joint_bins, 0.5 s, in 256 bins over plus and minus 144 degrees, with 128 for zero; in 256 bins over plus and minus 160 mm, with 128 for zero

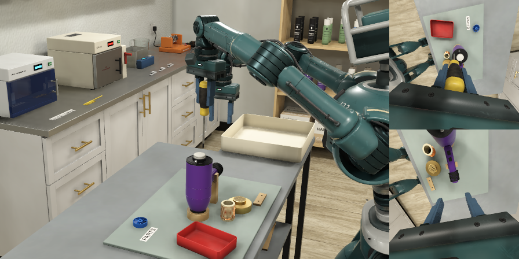R joints 110 33 -99 86 -74 94 -34, 506 -161 1109, 0 -1 -100, 100 -8 0, 52. L joints 129 9 -111 63 -51 96 111, 504 49 1229, 0 1 -100, 88 -47 0, 29. Torso joints 430. Base. Camera 143 1372 1622, 27 -90 -33, -96 -29 2

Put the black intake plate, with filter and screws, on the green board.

127 109 128 113 130 126 132 121 134 148 124 147 125 127 125 2 128 128 128 128
